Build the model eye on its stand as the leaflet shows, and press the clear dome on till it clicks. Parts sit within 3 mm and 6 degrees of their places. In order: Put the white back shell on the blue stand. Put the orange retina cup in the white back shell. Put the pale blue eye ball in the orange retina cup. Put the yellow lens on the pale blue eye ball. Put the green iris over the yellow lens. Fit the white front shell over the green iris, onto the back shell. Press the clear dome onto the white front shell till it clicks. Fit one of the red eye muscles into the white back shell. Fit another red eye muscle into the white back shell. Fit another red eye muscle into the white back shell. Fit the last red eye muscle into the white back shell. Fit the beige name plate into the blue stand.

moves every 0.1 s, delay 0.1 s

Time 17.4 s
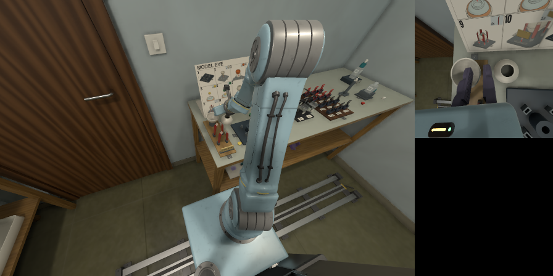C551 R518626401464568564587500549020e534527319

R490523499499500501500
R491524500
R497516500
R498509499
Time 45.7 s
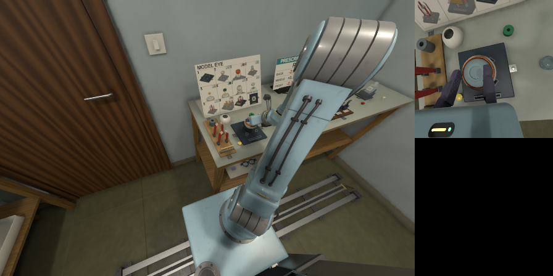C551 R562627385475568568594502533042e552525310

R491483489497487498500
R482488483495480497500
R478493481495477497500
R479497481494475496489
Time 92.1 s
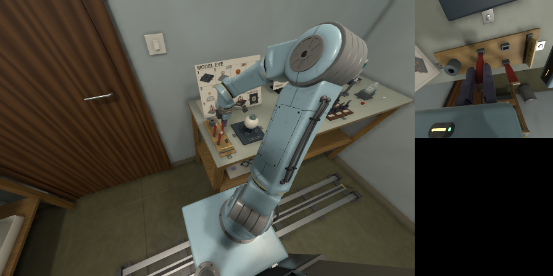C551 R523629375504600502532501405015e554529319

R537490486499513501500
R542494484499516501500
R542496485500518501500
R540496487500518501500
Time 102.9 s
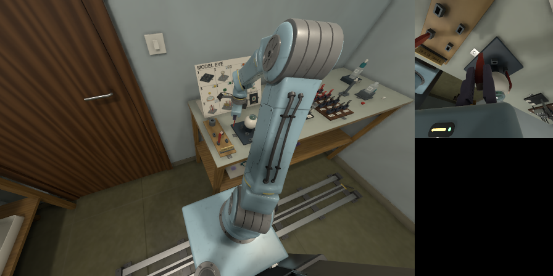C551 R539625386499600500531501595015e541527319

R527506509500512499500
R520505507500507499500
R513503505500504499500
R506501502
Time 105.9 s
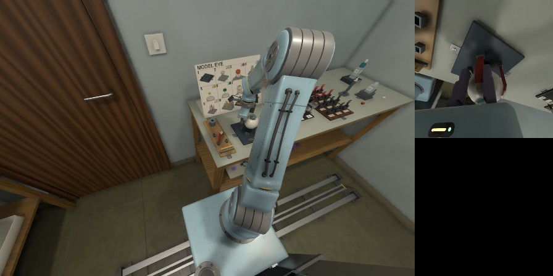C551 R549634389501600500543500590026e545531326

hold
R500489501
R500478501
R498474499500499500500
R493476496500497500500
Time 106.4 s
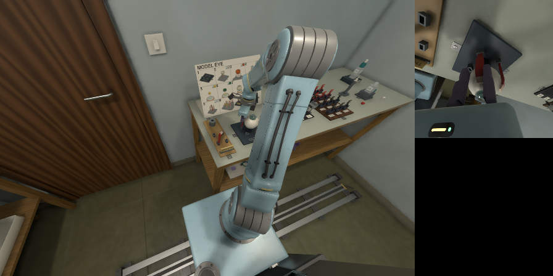C551 R549629389501600500543500590026e545530323

R482484488500491501500
R473493481500485501500
R471498480500483501500
R472499481500482501512
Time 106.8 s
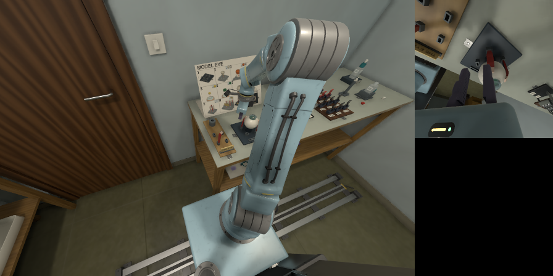C551 R541622383500600500527500596026e541525314

R473500482500481501500
R475500482500482501500
R475500482499482501500
R475500481499482502500
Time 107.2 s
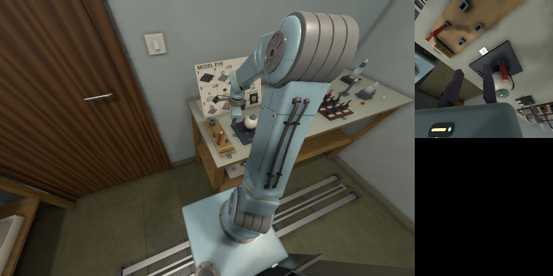C551 R529622375499600500499500600038e537523309

R473501481500482502500
R471502480500482501500
R473504482499486501500
R479504485499492501500e498499496
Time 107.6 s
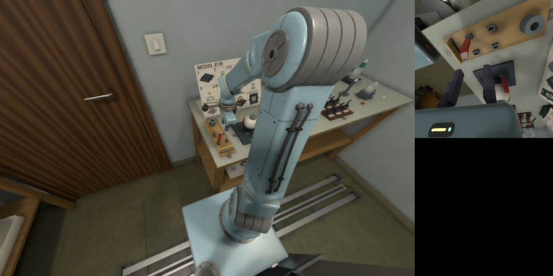C551 R517622367497600499472500596038e534521304

R488503491500496500500
R495501496
R497501499
hold
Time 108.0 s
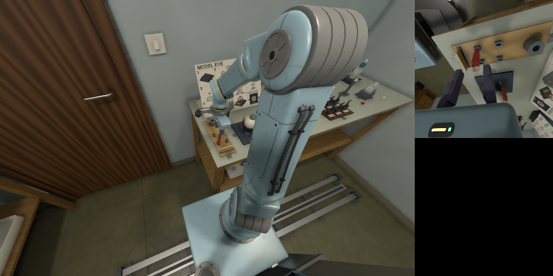C551 R512623363497600499467500594038e534521304

R500500500
hold
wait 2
R504507496499500501500
R507515493
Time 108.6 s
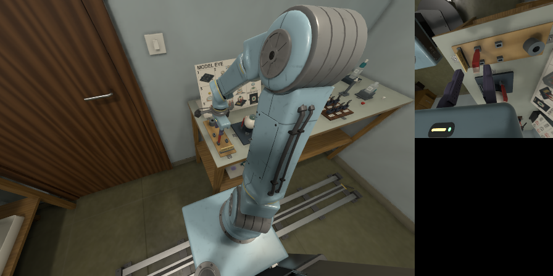C551 R512623363497600498467500594038e534521304

R505521495499499501500
R501522498
R499518499500500500500
R499512499
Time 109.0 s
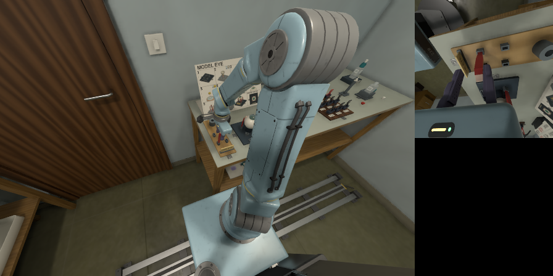C551 R514631361495600497466501594038e535522308

R500506499
R501502499
R501500499
hold
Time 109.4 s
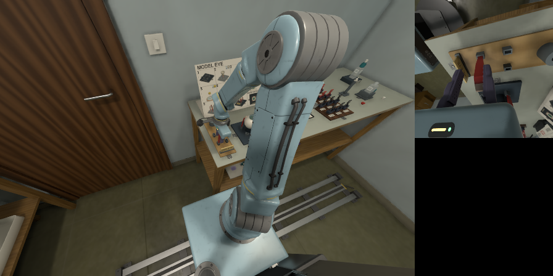C551 R514635360496600497467501594038e535523311

hold
R500500500500500500474
hold
hold
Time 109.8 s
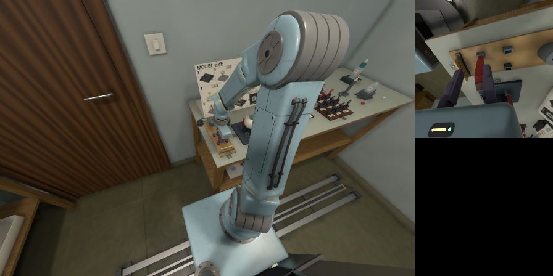C551 R514635360496600497467501594029e535523310

hold
hold
hold
R500490500500500500495
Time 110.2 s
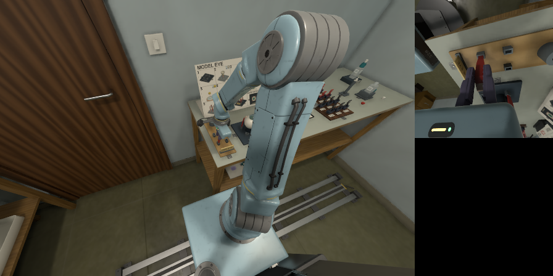C551 R514635360496600497467501594015e535523310

R502481501500499500500
R510479503500496500500
R518483507500491500500
R524488508500487499500
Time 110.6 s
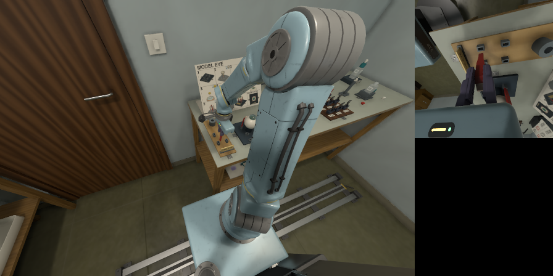C551 R517627362496600497462501593015e536521306

R526493508501485499500
R526496508501483499500
R525497508501483499500
R523498508501483499500
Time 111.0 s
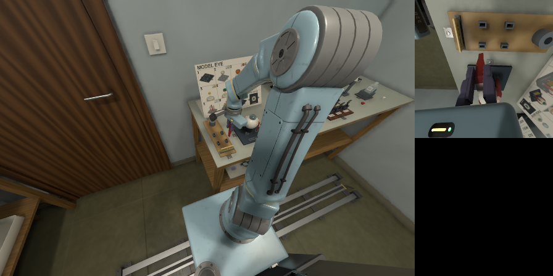C551 R528624365497600497441501581015e539521304

R523500507501483499500
R524502507501483499500
R524503507501484499500e514503505
R527505508501483499500
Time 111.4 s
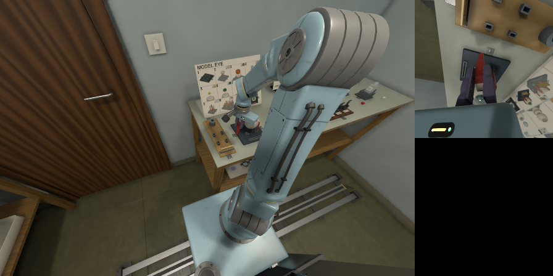C551 R538625368499600498422500563015e542522306

R529506508501484499500
R524506507501488500500
R520505506500493500500
R514503505500497500500
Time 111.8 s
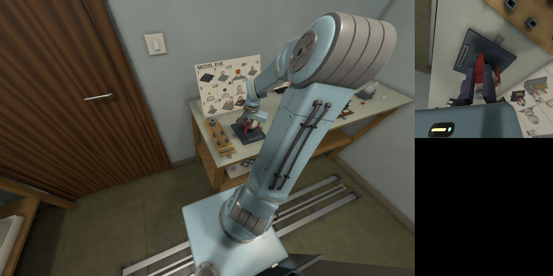C551 R550627372499600499411500545015e549524308

R506502502500499500500
hold
hold
hold
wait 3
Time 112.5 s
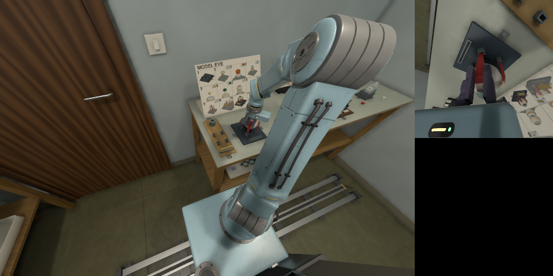C551 R552628372499600499410500544015e551525310

hold
R500500501
R500501502
R501503501501499500500
R501505500
R500505500500500500500
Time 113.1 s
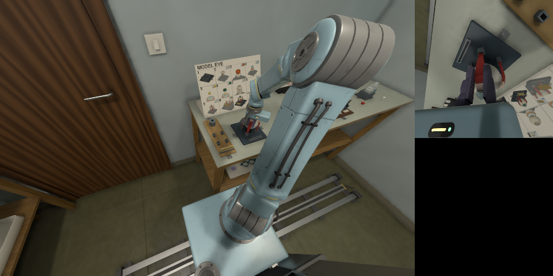C551 R552629373499600500410499543015e551525311

R499506500
R500506500
R500506500
R500506500
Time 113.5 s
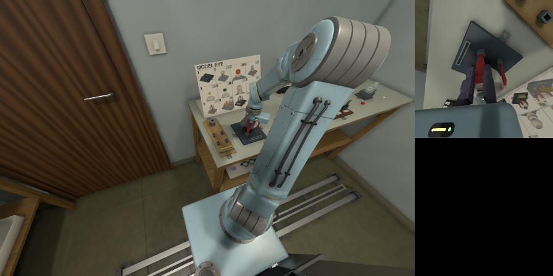C551 R552632373499600500410500543015e552526312

R500505500
R500505500
hold
hold
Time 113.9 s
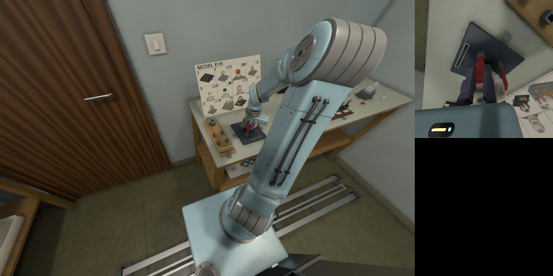C551 R552634373499600500410500543015e553526313

R500500500
hold
R500500500500500500511
hold
hold
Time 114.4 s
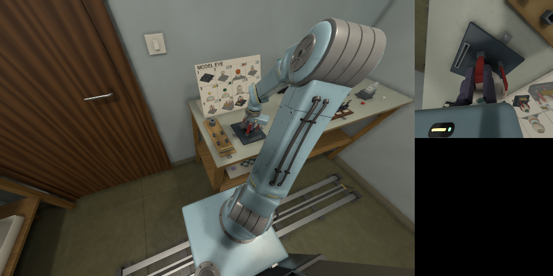C551 R552634373499600500410500543019e553526314

hold
hold
hold
R499489501
R499477501
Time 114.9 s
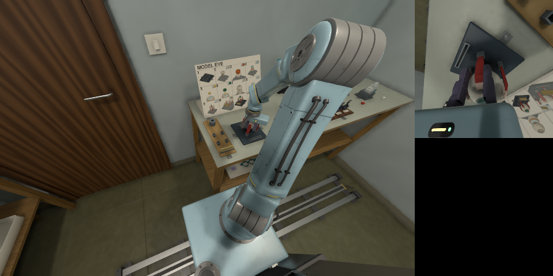C551 R552633373499600500410500543026e553526313

R499470500
R499472500
R499483500
R500495500
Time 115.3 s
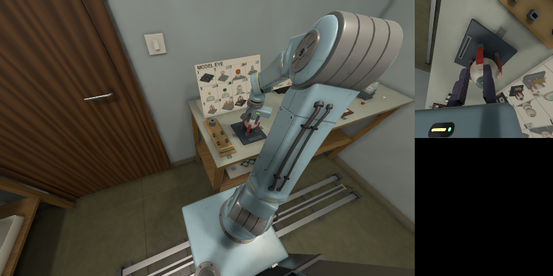C551 R552621373500600500410500543026e549523306

hold
hold
hold
B500506500
B500515500
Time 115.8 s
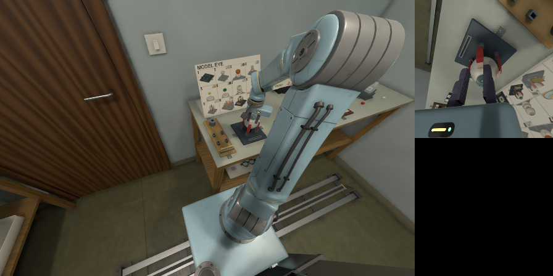C551 R552621373500600500410500543026e549523306

B500526500
B500536500
B500545500
B500552500
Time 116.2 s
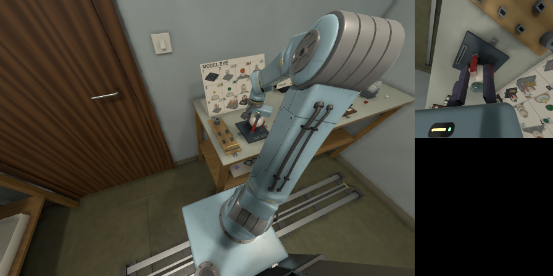C551 R552621373499600500410500543026e546523305

B500558500
B500561500
B500563500
B500563500
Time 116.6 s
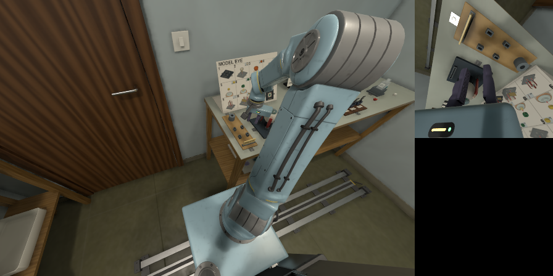C551 R552621373499600500410500543026e545523305

B500560500
B499557500
B499551500
B501544500
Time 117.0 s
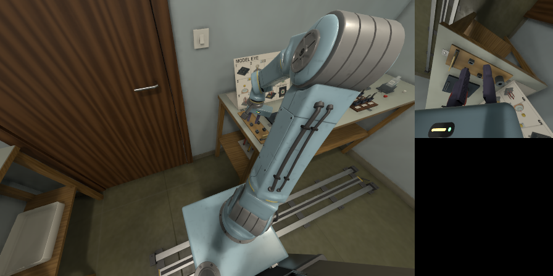C551 R552621373500600500410500543026e546523306

B501535500
B499526500
B499516500
hold
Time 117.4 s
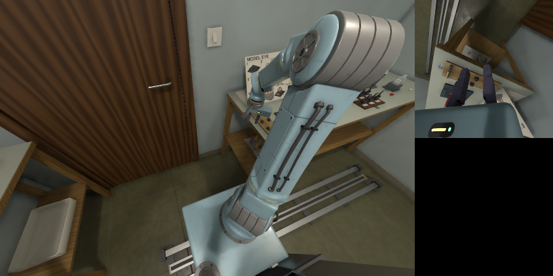C551 R552621373500600500410500543026e548523306

hold
hold
hold
hold
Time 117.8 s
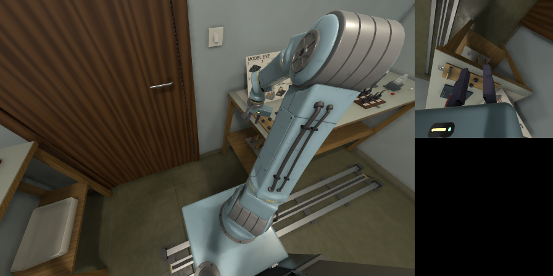C551 R552621373500600500410500543026e549523306

hold
R509503499497492501497
R518507498494484502500
R522508498492477502500
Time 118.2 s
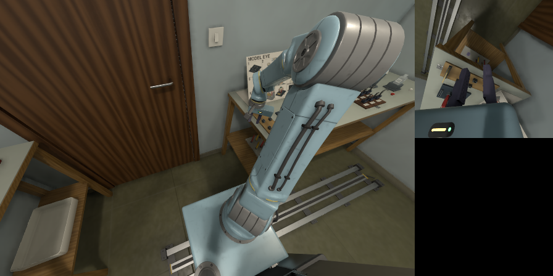C551 R556622373498600495405500532023e552524308

R522508497490472502500
R521507498489470501500
R520506499489470500500
R518506499489469498500
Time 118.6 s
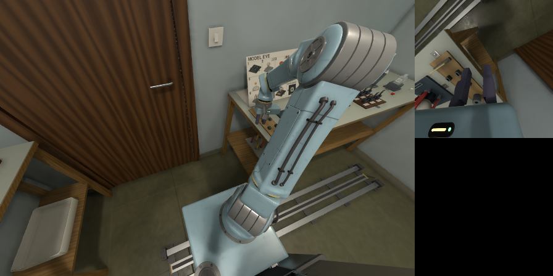C551 R565625372502598479401500488023e559529315

R517506499489469497500
R516505499489470495500
R517505500490469494500e503507511
R516506500491469493500
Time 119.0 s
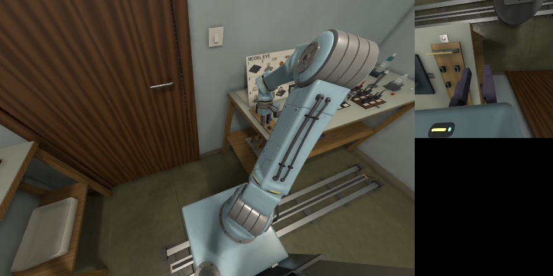C551 R573628372521593469417500444023e561532321

R516505499492470492500
R515505500493470491500
R515505500494470491500
R515506500495469490500
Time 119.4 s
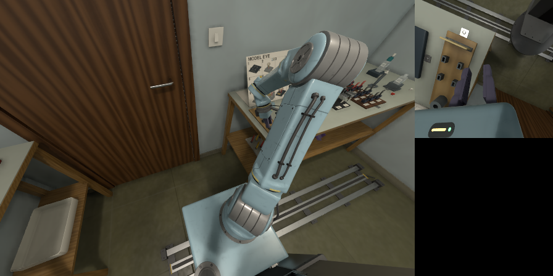C551 R580630371546585475452500412023e558533323

R515506500496470489500
R516506500497470489500e496496495
R517505500499470489500e498496493
R519506500501470488500
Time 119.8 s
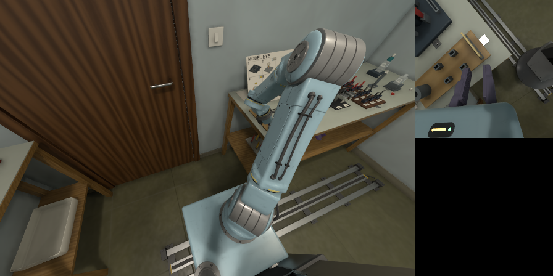C551 R586633371564576494490500400023e556532322

R518507500502471489500e495496496
R517507499501477492500e497498498
R515506499501485495500
R511505500501491497500
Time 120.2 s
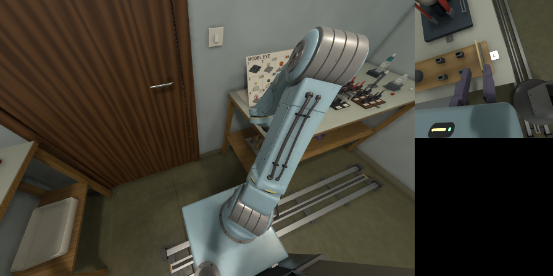C551 R594636371571566523530500405023e556530320

R506502500501496498500
hold
hold
R500500500
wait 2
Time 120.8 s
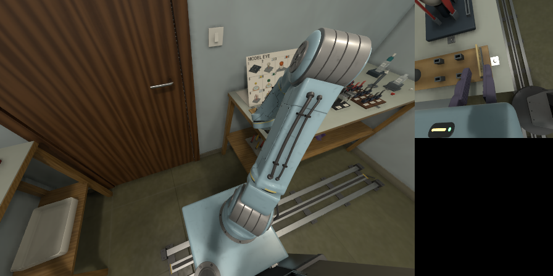C551 R596637371572565526534501406023e557531321

R503509505
R505518509
R503520507
R500514502
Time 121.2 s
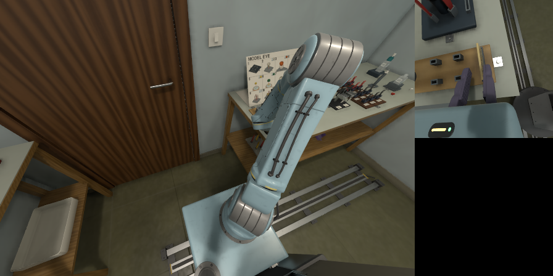C551 R597642373572565526534500406023e559534324

R500507501
R500503502
hold
hold
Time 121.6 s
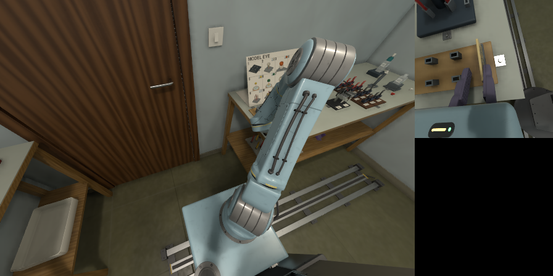C551 R597645374572565526534501406023e561537328

R500499500500500500477
hold
R500500500
hold
hold
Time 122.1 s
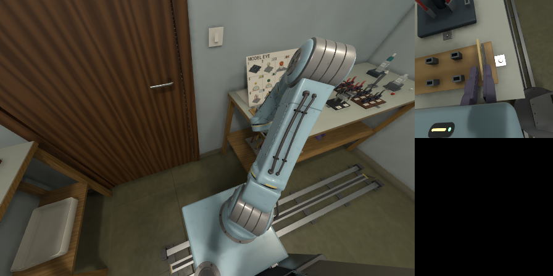C551 R597644374572565526534501406003e561536328

hold
hold
hold
R501492500
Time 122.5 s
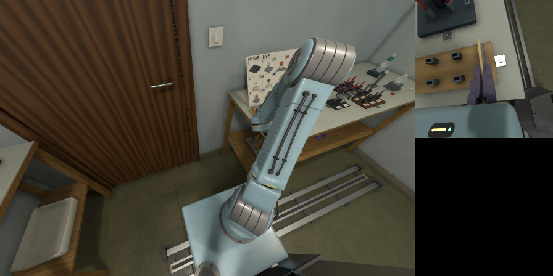C551 R597644374572565526534501406002e561536328

R504484502
R515482507
R528486513
R536490516501500499500
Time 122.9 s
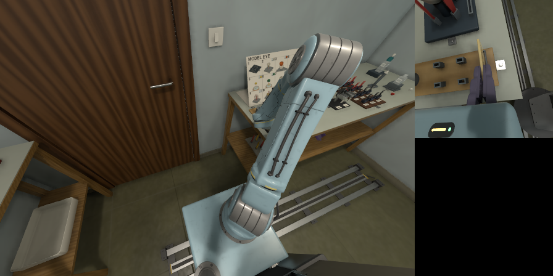C551 R602638376572565526534501406002e561534324

R540493518501500498500
R542498520501500498500
R542502520501499498500e523515509
R542505519501499498500e524517510
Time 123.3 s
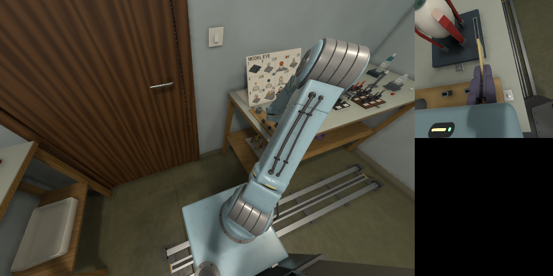C551 R619637385573563527534501406002e568538327

R540507518501500498500e522519512
R529507515
R520506510
R511503506
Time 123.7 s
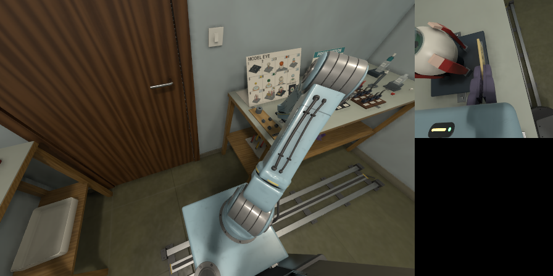C551 R634639392574561527534501406002e576545331

R505502502
hold
hold
hold
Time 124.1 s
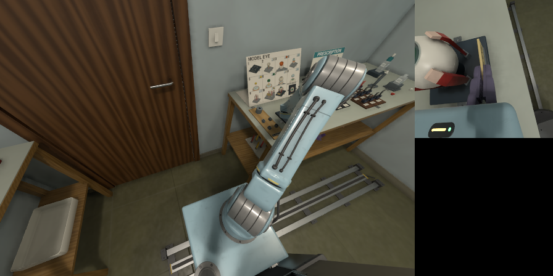C551 R637640393574561527534501406002e577546332

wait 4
R500502501499500499500
R500504502499499498500
R500504502
hold
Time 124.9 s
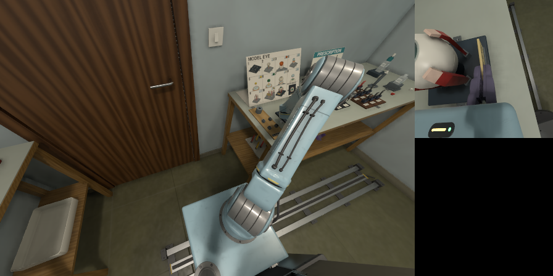C551 R637641393575560527535500406002e577547333

R499501501
hold
R499500500499500501500
R499500500499500503500
